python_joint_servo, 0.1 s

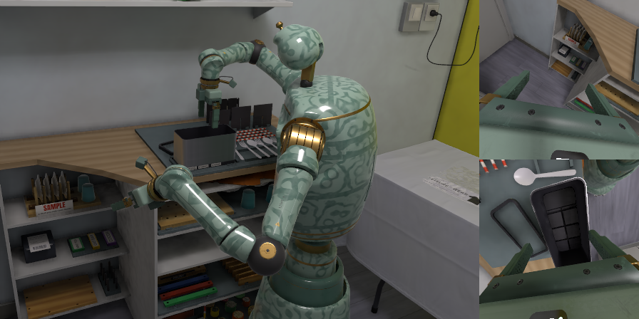R joints 123 47 -99 118 -108 108 -1, 428 -187 175, 1 0 -100, -60 80 -1, 110. L joints 18 52 -1 122 -138 70 159, 535 299 92, 71 -41 -57, -49 -87 1, 110. Torso joints 273. Base. Camera 103 1429 782, 11 -90 -42, -99 -15 7
right.servo_j([2.149, 0.816, -1.732, 2.067, -1.884, 1.893, -0.018])
right.gripper.move(0.110)
left.servo_j([0.306, 0.905, -0.018, 2.126, -2.403, 1.215, 2.779])
left.gripper.move(0.110)
torso.move(0.273)
base.move(0.000, 0.000, 0.000)

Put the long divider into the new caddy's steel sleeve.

right.servo_j([2.180, 0.948, -1.774, 2.094, -1.908, 1.918, -0.133])
right.gripper.move(0.070)
left.servo_j([0.306, 0.906, -0.018, 2.127, -2.404, 1.215, 2.780])
